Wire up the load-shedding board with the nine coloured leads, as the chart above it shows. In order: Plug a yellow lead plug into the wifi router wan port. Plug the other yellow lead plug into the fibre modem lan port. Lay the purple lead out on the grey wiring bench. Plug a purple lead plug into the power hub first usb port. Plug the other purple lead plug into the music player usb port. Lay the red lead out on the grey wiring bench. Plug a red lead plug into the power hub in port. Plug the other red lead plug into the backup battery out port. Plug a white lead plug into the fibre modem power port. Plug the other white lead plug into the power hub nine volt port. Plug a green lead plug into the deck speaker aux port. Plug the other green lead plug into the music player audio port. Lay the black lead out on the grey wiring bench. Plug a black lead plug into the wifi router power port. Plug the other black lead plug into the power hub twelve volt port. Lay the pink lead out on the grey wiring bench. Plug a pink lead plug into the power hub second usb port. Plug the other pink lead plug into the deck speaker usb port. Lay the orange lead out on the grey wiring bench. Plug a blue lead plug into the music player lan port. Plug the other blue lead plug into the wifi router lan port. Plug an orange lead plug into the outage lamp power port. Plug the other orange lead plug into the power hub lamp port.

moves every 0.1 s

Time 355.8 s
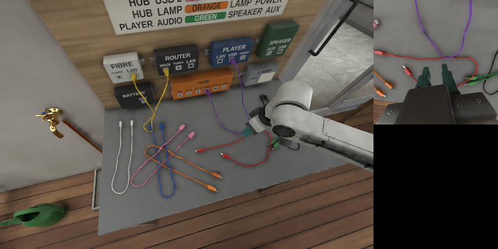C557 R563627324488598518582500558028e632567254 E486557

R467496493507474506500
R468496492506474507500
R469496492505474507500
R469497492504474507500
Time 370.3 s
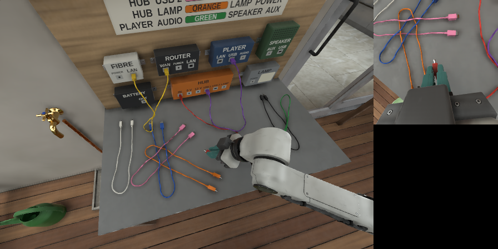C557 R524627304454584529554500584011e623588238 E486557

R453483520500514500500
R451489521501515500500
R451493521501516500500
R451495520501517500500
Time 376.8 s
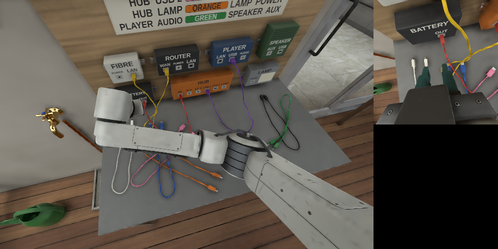C557 R453617341488583554598500522029e537585284 E486557

R467520516499501500500
R476527512500501500500e474489498
R487528507e485496497
R494523504
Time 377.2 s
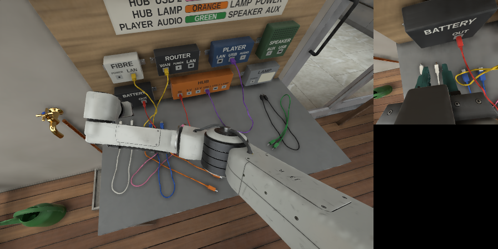C557 R440627347490584553598499520029e525580284 E486557

R499514501
R500505500
hold
hold
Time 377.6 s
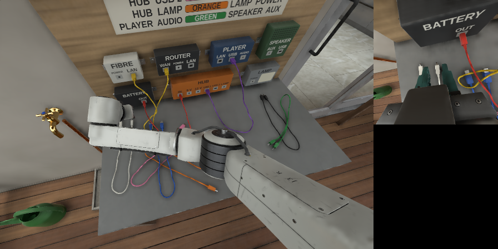C557 R440631347489584553598500520029e524580283 E486557

R500510500500501500497
R500520500
R500526500500501500500
R500526500
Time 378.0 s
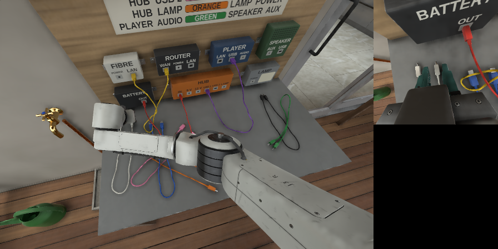C557 R440639348490584554598500519026e523582281 E486557

R500524500
R500519499
R500510500
hold
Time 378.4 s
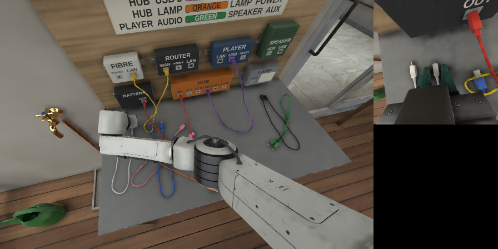C557 R440646348490584553598500519026e520583279 E486557

R500499500
R500499499500501500474
hold
R500499500500500500500
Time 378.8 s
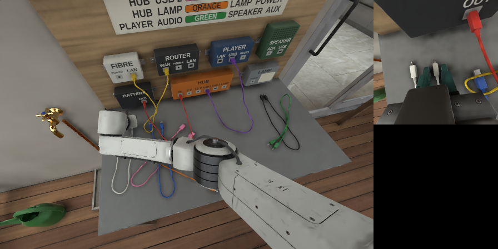C557 R440646348490584554598500518025e520583278 E486557

hold
hold
R500500500
hold
hold
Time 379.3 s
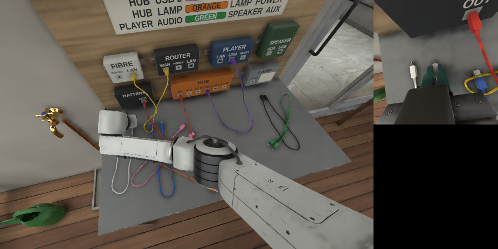C557 R440646348490584554598500518011e520583279 E486557

R500484499
R501466498e511495511
R503452496500499500500e515493514
R504447493500498500500e515493513
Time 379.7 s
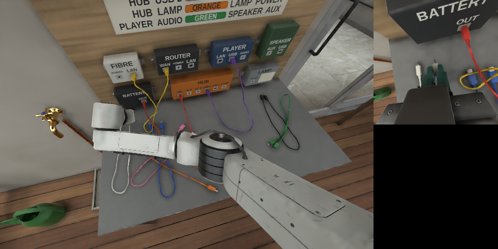C557 R440636347490584554598500518011e524581282 E486557

R505444493499498500500e513491513
R506443496499498500500e509488514
R507443501500498499500e507485514
R507445504500498499500e504482515
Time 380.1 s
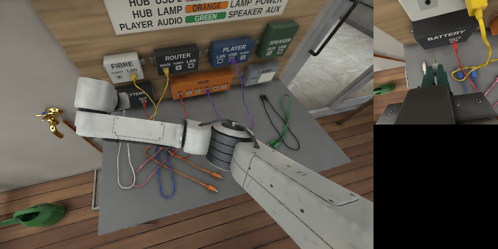C557 R443611345488584553597500522011e529577287 E486557

R504450515500498500500e500477516
R501459524e495473515
R498474528
R495487525
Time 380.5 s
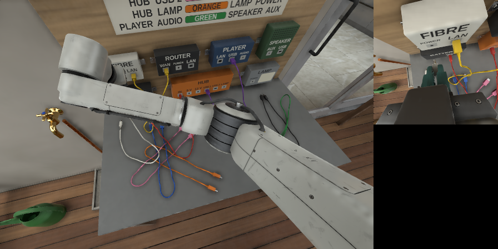C557 R443594354487584553597500524011e528567293 E486557

R496495515
R499498506
hold
hold
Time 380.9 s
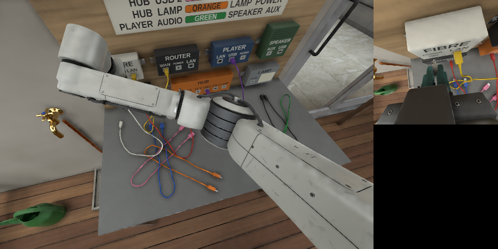C557 R442593358487584553597500524011e526565294 E486557

hold
R499499502
R498499505
R498499506
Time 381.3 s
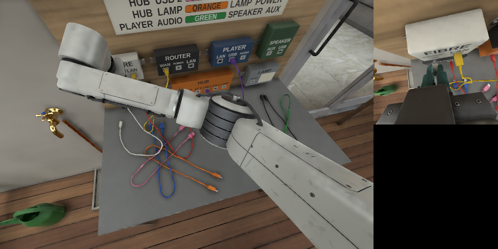C557 R442593359487584553597500524011e525564294 E486557

R498500506
R498500506
R499499507
R498499507
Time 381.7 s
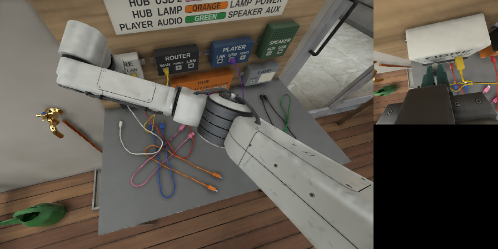C557 R441593361487584552597500524011e524563294 E486557

R498499509
R498499510
R498499510
R498499508
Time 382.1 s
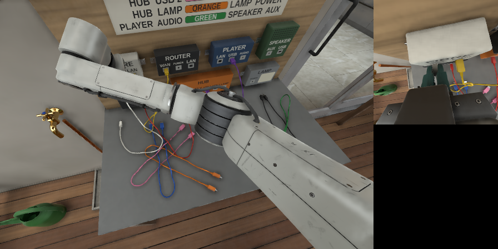C557 R441593363488585551597500524011e522561294 E486557

hold
hold
R499499503
R500499499
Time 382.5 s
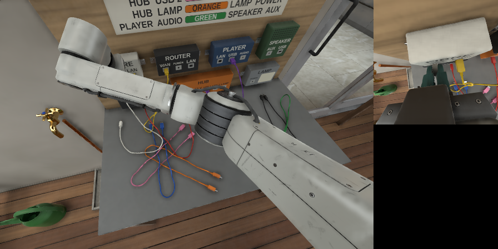C557 R441593362488585551597500524011e522561294 E486557

R501499499
R501499499
hold
hold
R500499499500500500515
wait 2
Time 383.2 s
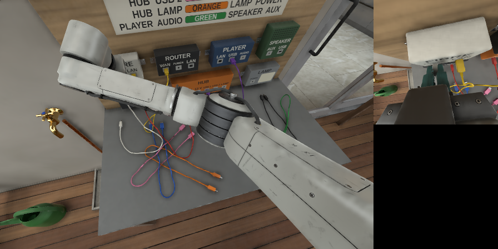C557 R441593362486584553597500524011e523563294 E486557

hold
hold
hold
hold
hold
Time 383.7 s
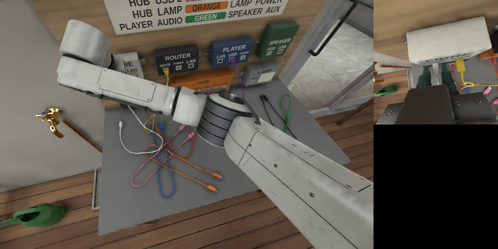C557 R441593362487584553597500524026e523563294 E486557

R503488490
R506477478e510501504
R510474464500500499503e513505503
R511481455e512512499
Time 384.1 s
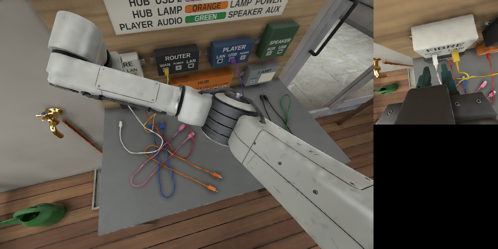C557 R443585354487584553597500524026e527564295 E486557

R509495451500502500500e508520493
R505510454500503500500e504523488
R493529470499503499500e496520486
R482542489499503499500e488513487
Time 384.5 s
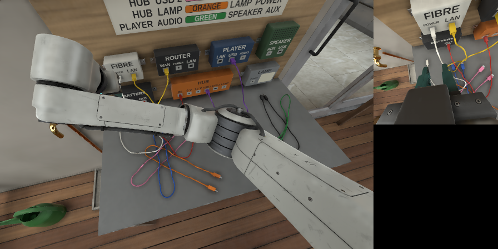C557 R444589336488584553598500521029e529572291 E486557

R475548504500503499500e482507488
R474546512500503500500e479501489
R475545516500503501500e477498489
R477545518500503501500e475496488
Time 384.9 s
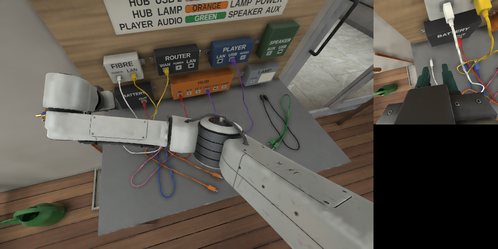C557 R434608340491584553599500517029e520573286 E486557

R480546516e474497487
R484544513501501500500e476498485
R491538508501501500500
R495529503
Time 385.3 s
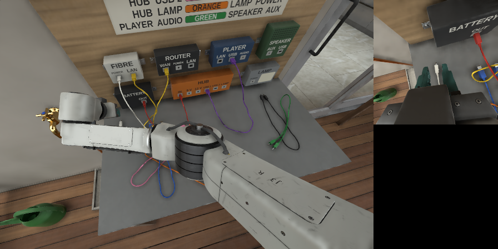C557 R428625346493584554599499514029e509572280 E486557

R498516501500500501500
R499505500
hold
hold
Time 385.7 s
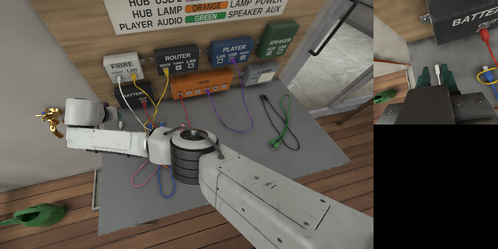C557 R427631346492584554599500514029e508573279 E486557

R500510500500500500497
R500520500
R500527500
R499526500
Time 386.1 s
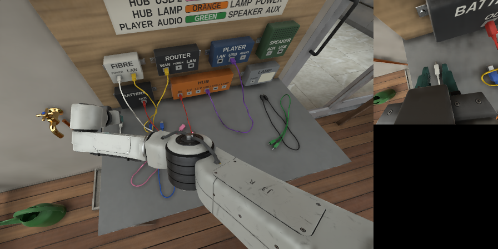C557 R427638346493584554599500514029e505573276 E486557

R499523500
R500518500500501500500
R500509500
hold
